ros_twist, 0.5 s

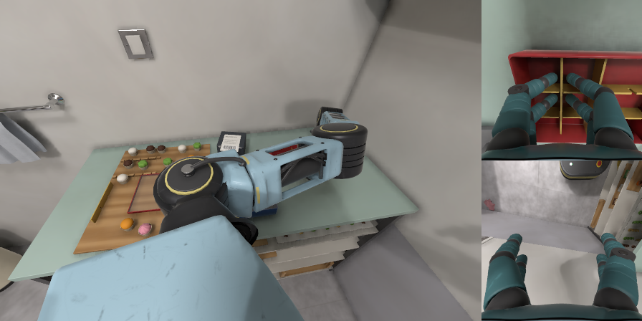R 484 -205 244, 0 0 -100, 0 100 0, 112, tips 19 -66 131, 19 66 131, -19 66 131, -19 -66 131. L 548 469 26, 1 0 -100, -97 25 -1, 12, tips 19 14 131, 19 -14 131, -19 -14 131, -19 14 131. Base. Head 70 44. Camera 83 77 559, 25 67 -70, 94 -35 0

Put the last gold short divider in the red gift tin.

right_twist: {linear: {x: 0.000, y: 0.001, z: 0.000}, angular: {x: 0.00, y: 0.00, z: 0.00}}
right_gripper: {position: 0.112}
right_thumb: {thumb_x: 0.000, thumb_y: 0.000, thumb_z: 0.000}
right_index: {index_x: 0.000, index_y: 0.000, index_z: 0.000}
right_middle: {middle_x: 0.000, middle_y: 0.000, middle_z: 0.000}
right_ring: {ring_x: 0.000, ring_y: 0.000, ring_z: 0.000}
left_twist: {linear: {x: -0.027, y: 0.004, z: 0.099}, angular: {x: 0.00, y: 0.00, z: 0.00}}
left_gripper: {position: 0.013}
left_thumb: {thumb_x: 0.000, thumb_y: 0.000, thumb_z: 0.000}
left_index: {index_x: 0.000, index_y: 0.000, index_z: 0.000}
left_middle: {middle_x: 0.000, middle_y: 0.000, middle_z: 0.000}
left_ring: {ring_x: 0.000, ring_y: 0.000, ring_z: 0.000}
cmd_vel: {linear: {x: 0.000, y: 0.000}, angular: {z: 0.000}}
head: {pan: 0.00, tilt: 0.00}
